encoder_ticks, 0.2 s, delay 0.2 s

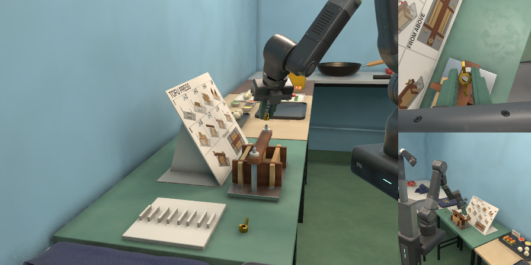R joints 7 28 117 -48 42 -56, 410 -202 166, -1 -50 -87, -100 4 -1, 17. Torso joints 491. Base. Camera 826 928 438, -18 -95 -26, -98 19 -3
2131,2362,3382,1505,2530,1405,17,491,0,0,2048

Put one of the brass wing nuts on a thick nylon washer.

2147,2380,3384,1491,2521,1424,0,491,0,0,2048
